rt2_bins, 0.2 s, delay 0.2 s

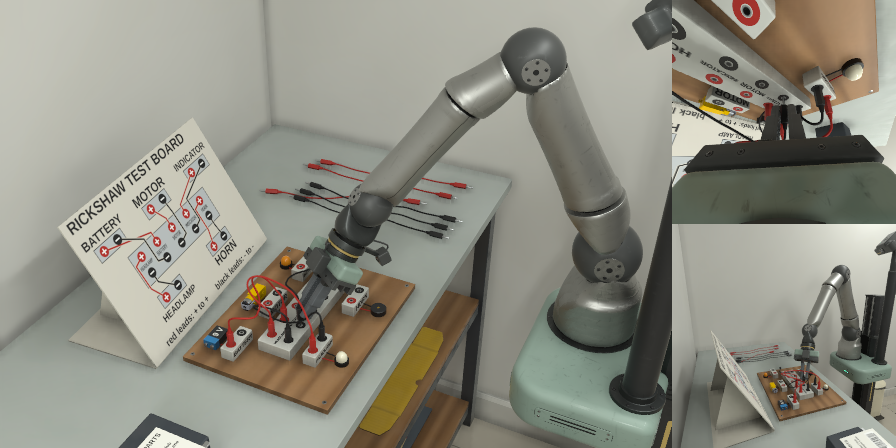R 497 259 70, 34 48 -81, -82 57 -1, 10. Camera -100 1265 1048, 39 -73 -56, -89 -46 -2

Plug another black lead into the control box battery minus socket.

0 128 128 128 128 128 128 255
